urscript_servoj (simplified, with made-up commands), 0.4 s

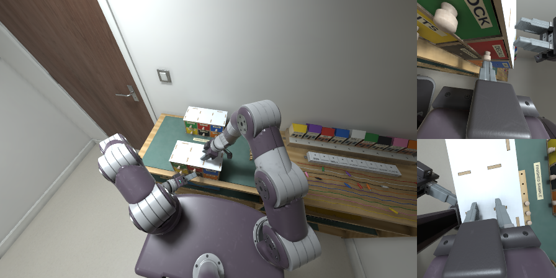R joints -30 47 3 109 -99 -26 44, 392 120 176, 0 50 -86, 100 0 0, 39. L joints 55 66 39 117 -80 -70 23, 288 157 112, 70 -62 -35, 0 -50 87, 0. Torso joints 832. Base. Camera 6 16 869, 58 12 -80, 20 -98 0
right: servoj([-0.5281, 0.8248, 0.0468, 1.9097, -1.7213, -0.4569, 0.7622])
right: rq_move(149)
left: servoj([0.9536, 1.1523, 0.6890, 2.0458, -1.3938, -1.2304, 0.3959])
left: rq_move(255)
set_torso([0.832])
set_base([0.000, 0.000, 0.0000])

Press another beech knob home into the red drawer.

right: servoj([-0.5369, 0.8404, 0.0651, 1.9020, -1.6822, -0.4428, 0.7199])
right: rq_move(146)
left: servoj([1.0172, 1.1611, 0.7020, 2.0450, -1.4234, -1.2023, 0.3606])
left: rq_move(254)
set_torso([0.831])
set_base([0.001, 0.000, -0.0009])
